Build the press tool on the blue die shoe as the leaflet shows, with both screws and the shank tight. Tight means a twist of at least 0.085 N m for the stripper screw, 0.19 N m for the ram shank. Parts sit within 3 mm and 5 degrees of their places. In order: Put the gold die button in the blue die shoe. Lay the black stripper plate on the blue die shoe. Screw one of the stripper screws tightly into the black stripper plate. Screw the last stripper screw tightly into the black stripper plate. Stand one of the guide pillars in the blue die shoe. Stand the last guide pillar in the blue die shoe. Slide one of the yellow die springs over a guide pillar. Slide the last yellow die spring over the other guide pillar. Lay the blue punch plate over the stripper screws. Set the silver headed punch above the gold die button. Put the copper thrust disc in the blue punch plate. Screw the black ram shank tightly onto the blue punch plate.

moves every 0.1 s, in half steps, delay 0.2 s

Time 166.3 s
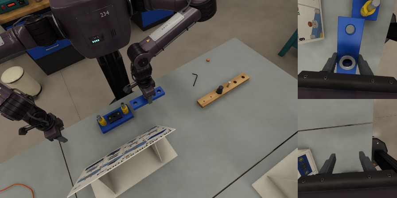C558 R381686317500600500449500586060e320596354 L477679361501600500452501587050e535582395

L397470473e418490444
L397478473498498501500e405484449
L398486475e397480456
L403500478e402496463
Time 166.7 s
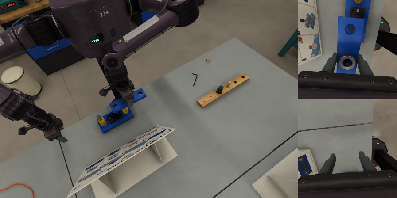C558 R381686317500600500449500586060e320596354 L454675354501600501450500587050e515577382

L414514480498498501500e416516468
L445524488e443526478
L475524494e468522488
Re504494494 L496512501e488510496
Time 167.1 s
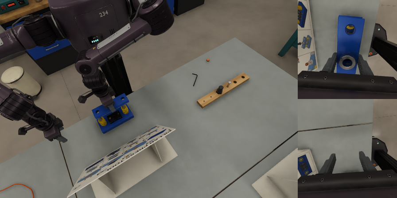C558 R380686317500600500449500586060e320596354 L435679349501600500449500586050e497580375

L503498503e497502499
R501496504 Le496498499
L501490504
hold
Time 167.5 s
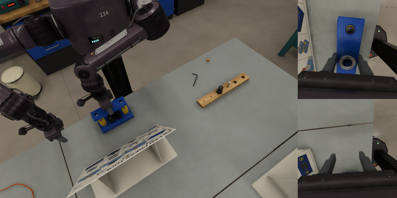C558 R381685317500600500449500586060e321595353 L434682349501600500449500586050e496581375

L502496506
L506502506
L506506506
L503508503
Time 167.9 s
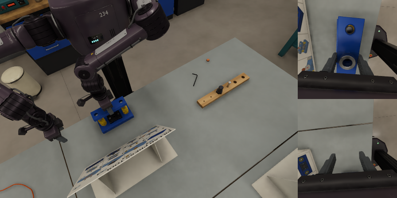C558 R380686317500600500449500586060e320595353 L434683349501600500449500586050e496582375

L499514504
L499520504
L501520502
L501518504e488514496
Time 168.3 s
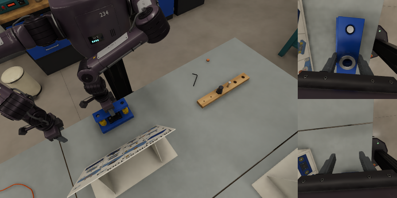C558 R381686317500600500449500586060e320595353 L435688350501600500449500586050e496585374

L499510504e490510497
L501500504e491500499
L501496504e496500499
L501502504500500500515e496500499
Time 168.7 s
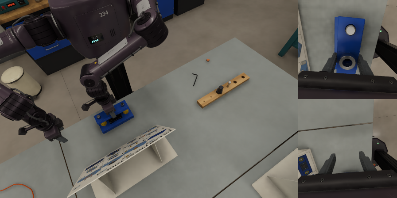C558 R381686317500600500449500586060e321595353 L435693349501600500449500586050e494587373

hold
hold
hold
hold
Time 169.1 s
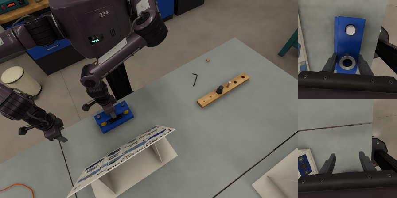C558 R380686317500600500449500586060e320595353 L435693350501600501449500586054e494587373

hold
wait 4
L503498503
hold
hold
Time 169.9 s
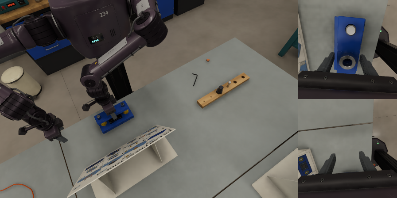C558 R380686317500600500449500586060e321595353 L435693350501600501449500586065e494587373

L501500504
hold
L501494504
L501474504
L501454504500500500467
L504442505
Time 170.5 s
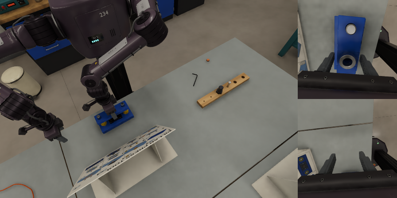C558 R381686317500600500449500586060e321595353 L435692350501600501449500586065e495586374

L513440508
L543452514
L573466520
L593476528e583474536
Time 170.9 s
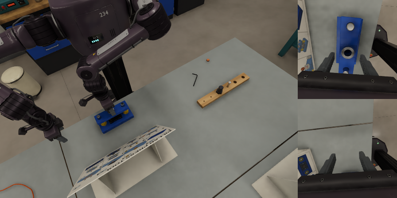C558 R380686317500600500449500586060e321595353 L437680351501600500449500586059e501579377

L603484531e588476545
L605490532500500500500e587484552
L605494532e582488558
L604496530e578490563
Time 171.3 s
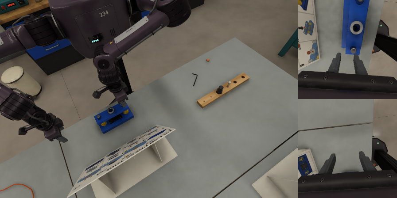C558 R381686317500600500449500586060e321595353 L458676356501600500449500586032e521575387

L604498530e573496567
L607500532e569498573
L607502532e562498578
L605502532500500500500e555502582
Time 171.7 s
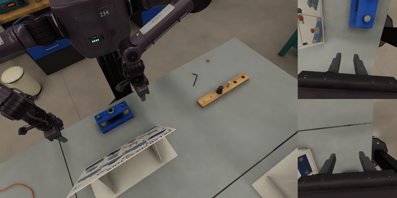C558 R381686317500600500449500586060e320595354 L481675362501600500449500586032e538573402

L605502532e549506584
L607502532e543510584
L606504530e535512581
L604506530
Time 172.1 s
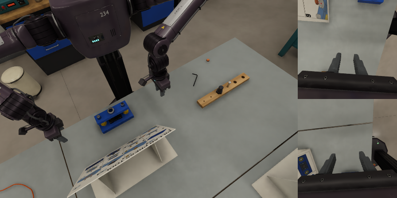C558 R381685317500600500449500586060e320595354 L505676369500600500449500586032e549574422

L604508530e527536575
L605508532e519534572
L605510532
L604508530
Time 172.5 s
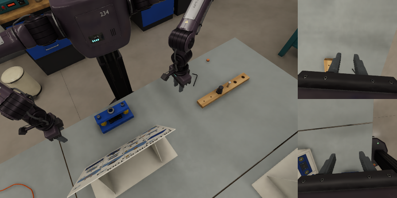C558 R381686317500600500449500586060e320595354 L528678375500600500449500586032e555581440

L604510530
L604512529e504528535
L604514530
L603514531
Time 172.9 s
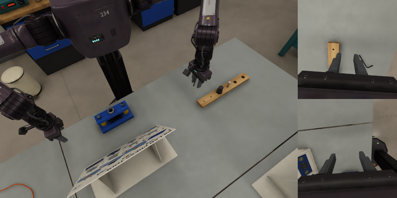C558 R381685317500600500449500586060e320595354 L551680381500600500449500586032e556586452

L602516529
L602520529
L600522530
L593524528e503516480
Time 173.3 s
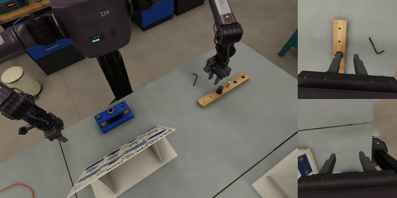C558 R381685317500600500449500586060e320595354 L575684388500600500449500586032e557590455

L583528523e504520475
L559530517e503520473
L533528509e502516476
L513516506e502510489
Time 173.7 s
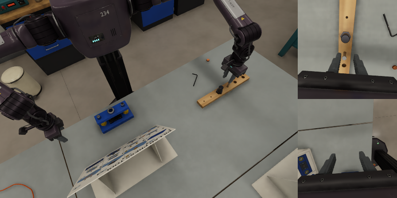C558 R381685317500600500449500586060e320595354 L595690393500600500449500586032e557593451

Le501504496
hold
hold
hold
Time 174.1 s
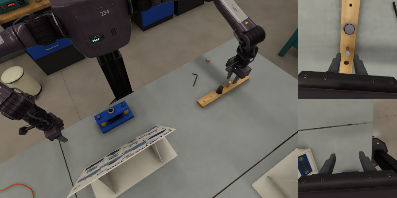C558 R381686317500600500449500586060e320595354 L598694394500600500449500586032e557595450

hold
L496498499
hold
hold
hold
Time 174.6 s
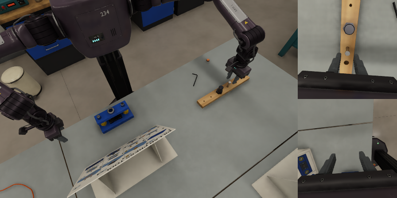C558 R381685317500600500449500586060e320595354 L597694394500600500449500586032e557595450

L496508501
L496518501501500502500
L497520503
L498516501500500500468
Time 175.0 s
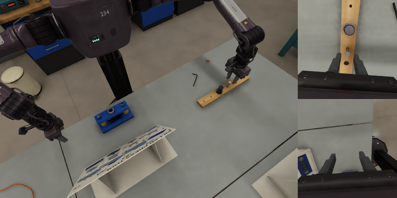C558 R381685317500600500449500586060e320595354 L597695394500600500449500586032e557595449

L498508501
L498502501
hold
hold
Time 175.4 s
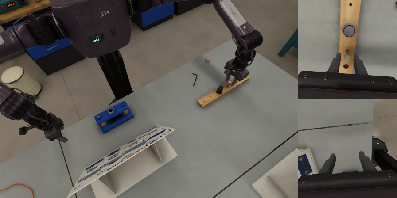C558 R381685317500600500449500586060e320595354 L597698394499600500449499586023e558596448

hold
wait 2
L499480503
L499460503
L496450501
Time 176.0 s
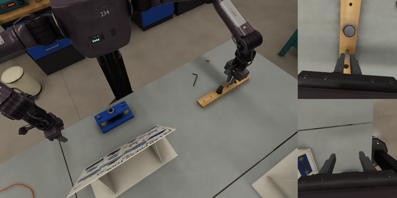C558 R381685317500600500449500586060e320595354 L597698394499600500449499586014e558596448

L494448502
L482444498
L468440493
L442442487
